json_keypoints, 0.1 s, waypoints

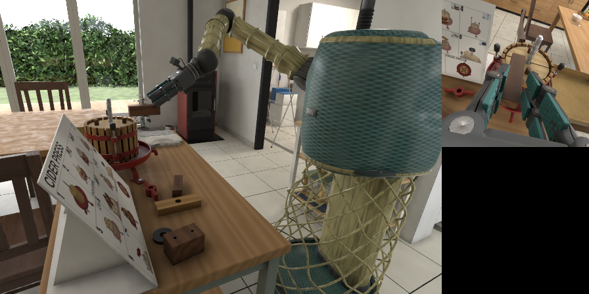R 754 -130 1080, 82 15 -56, 18 -98 -1, 29. Camera 784 795 1239, -27 -90 -35, -96 27 4
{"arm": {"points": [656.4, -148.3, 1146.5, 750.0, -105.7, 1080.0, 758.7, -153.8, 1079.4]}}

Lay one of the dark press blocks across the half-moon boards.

{"arm": {"points": [682.6, -191.3, 1158.2, 779.2, -163.7, 1091.8, 782.6, -183.4, 1091.6]}}
